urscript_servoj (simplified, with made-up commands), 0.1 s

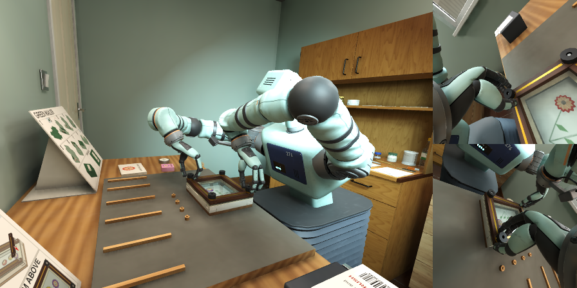R joints 109 47 -65 80 -87 111 69, 531 -43 896, 0 0 -100, -72 70 0, 24, tips 12 21 104, 21 57 106, 5 58 106. L joints 138 48 -93 118 -108 140 -37, 404 114 898, 0 1 -100, 24 -97 -1, 24, tips 14 -20 105, 21 -57 106, 5 -57 106. Torso joints 86. Base. Camera 749 594 1131, -43 -88 -19, -90 43 5
right: servoj([1.8995, 0.8138, -1.1315, 1.3900, -1.5133, 1.9390, 1.2119])
right: rq_move(179)
right: set_thumb([0.012, 0.021, 0.104])
right: set_index([0.021, 0.057, 0.106])
right: set_middle([0.005, 0.058, 0.106])
left: servoj([2.4035, 0.8380, -1.6218, 2.0576, -1.8896, 2.4398, -0.6513])
left: rq_move(178)
left: set_thumb([0.014, -0.020, 0.105])
left: set_index([0.021, -0.057, 0.106])
left: set_middle([0.005, -0.057, 0.106])
set_torso([0.086])
set_base([0.000, 0.000, 0.0000])

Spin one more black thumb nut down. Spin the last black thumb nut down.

right: servoj([2.0537, 0.6989, -1.3451, 1.2124, -1.5766, 2.2583, 0.5595])
right: rq_move(143)
right: set_thumb([0.012, 0.016, 0.104])
right: set_index([0.020, 0.063, 0.105])
right: set_middle([0.006, 0.064, 0.105])
left: servoj([2.2658, 0.8771, -1.5196, 1.9597, -1.7786, 2.4735, -0.2879])
left: rq_move(141)
left: set_thumb([0.013, -0.016, 0.105])
left: set_index([0.020, -0.064, 0.105])
left: set_middle([0.005, -0.063, 0.105])
set_base([0.000, 0.000, 0.0004])
